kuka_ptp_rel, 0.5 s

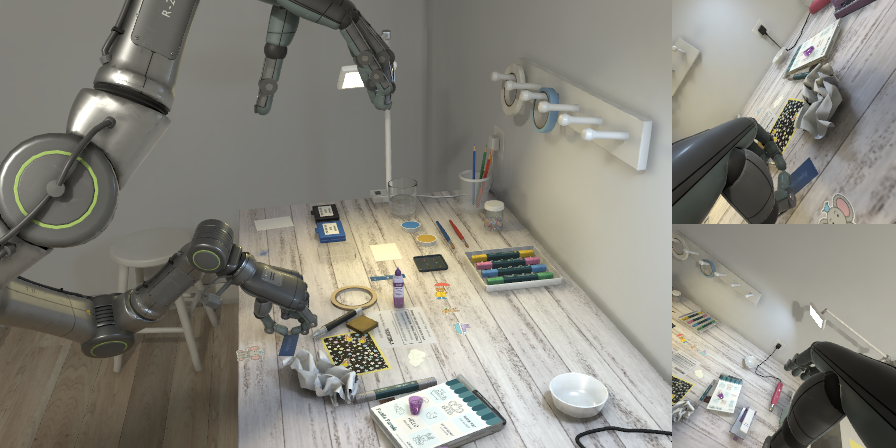R joints 120 4 37 12 -115 29, 707 71 571, 0 0 -100, 100 0 0, 114, tips 18 -13 147, 25 124 148, 5 125 149, -15 125 145, -33 123 122. L joints 26 39 114 29 -95 1, 653 430 24, 10 26 -96, -97 23 -4, 0, tips 21 -45 128, 22 -68 129, 8 -54 75, -12 -51 66, -26 -50 60. Torso joints 545. Camera 632 -744 771, 9 91 -41, 99 -12 -5

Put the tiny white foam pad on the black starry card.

R: PTP_REL {A1 0.10, A2 -0.05, A3 -0.06, A4 -0.02, A5 -0.01, A6 0.03}
L: PTP_REL {A1 11.25, A2 -7.22, A3 -15.21, A4 -4.65, A5 1.07, A6 -2.77}
L: GRIP(0.6)
